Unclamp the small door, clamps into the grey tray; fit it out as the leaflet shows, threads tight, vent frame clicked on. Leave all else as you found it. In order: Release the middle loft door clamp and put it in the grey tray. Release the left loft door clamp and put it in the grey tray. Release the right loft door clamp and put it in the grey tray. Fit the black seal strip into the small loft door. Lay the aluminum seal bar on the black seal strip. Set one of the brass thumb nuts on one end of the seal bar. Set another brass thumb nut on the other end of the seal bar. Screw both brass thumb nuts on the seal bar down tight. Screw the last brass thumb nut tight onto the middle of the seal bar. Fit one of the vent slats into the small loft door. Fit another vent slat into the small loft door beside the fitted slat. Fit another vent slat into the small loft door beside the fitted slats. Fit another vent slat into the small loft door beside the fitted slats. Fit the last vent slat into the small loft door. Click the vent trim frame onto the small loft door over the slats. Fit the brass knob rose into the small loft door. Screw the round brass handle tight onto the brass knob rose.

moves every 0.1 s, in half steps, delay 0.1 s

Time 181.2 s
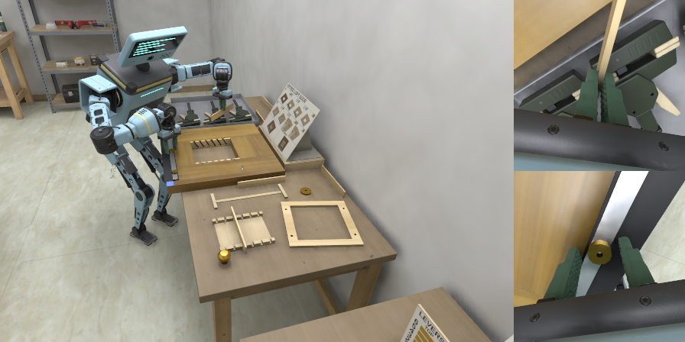C533 R395714619501600500447500415043e338672567 L450698722500600500412500548006e438653798

R500500500500388500500e499488498
R500500500499388498500
R500500500497388499500
R500500500498388501500
R500500500500388500500
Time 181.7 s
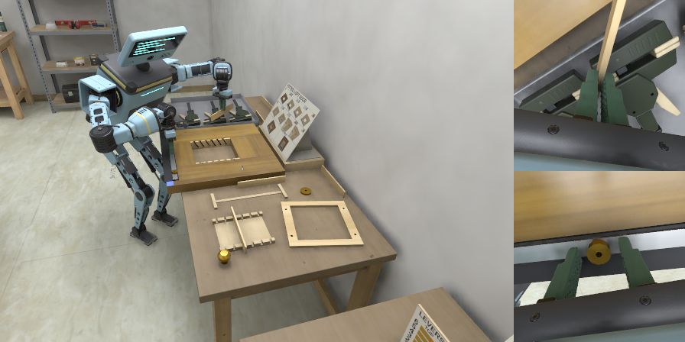C533 R394714619501600500548499412043e338670567 L450698722500600500412500548006e438653798

R500500500500388500500e499490498
R500500500500388500500
R500500500498390501500
R500500500497390499500
R500500500499388498500e499490498
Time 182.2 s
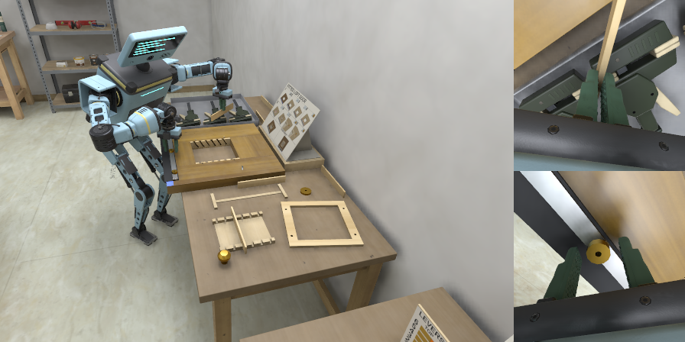C533 R395714619500600500600500498043e338669567 L450698722500600500412500548006e438653798

R500500500500388500500
R500500500500388500500
R500498500500388500500
R500500500500388500500e503492501
R500500500499388498500
